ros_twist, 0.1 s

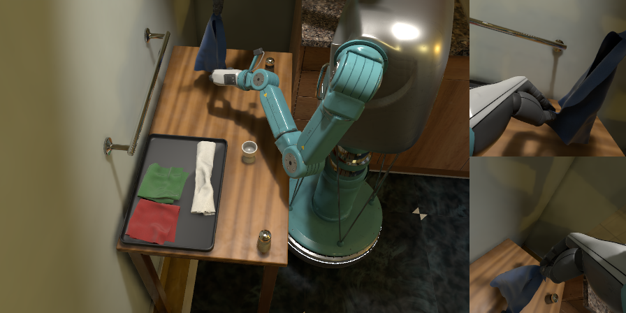R 533 -78 321, 11 6 -99, 28 -96 -3, 0, tips 15 43 122, 21 55 125, 5 54 124. L 504 -3 138, 50 -68 -54, -83 -56 -5, 0, tips 13 -39 125, 18 -49 125, 5 -48 125. Base. Camera 83 983 1107, 20 -56 -81, -94 -34 0

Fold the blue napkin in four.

right_twist: {linear: {x: -0.019, y: 0.000, z: -0.014}, angular: {x: 0.25, y: 0.17, z: -0.01}}
right_gripper: {position: 0.000}
right_thumb: {thumb_x: 0.000, thumb_y: 0.000, thumb_z: 0.000}
right_index: {index_x: 0.000, index_y: 0.000, index_z: 0.000}
right_middle: {middle_x: 0.000, middle_y: 0.000, middle_z: 0.000}
left_twist: {linear: {x: -0.031, y: 0.061, z: 0.029}, angular: {x: 0.35, y: 0.14, z: -0.15}}
left_gripper: {position: 0.000}
left_thumb: {thumb_x: 0.000, thumb_y: 0.000, thumb_z: 0.000}
left_index: {index_x: 0.000, index_y: 0.000, index_z: 0.000}
left_middle: {middle_x: 0.000, middle_y: 0.000, middle_z: 0.000}
cmd_vel: {linear: {x: 0.000, y: 0.000}, angular: {z: 0.00}}
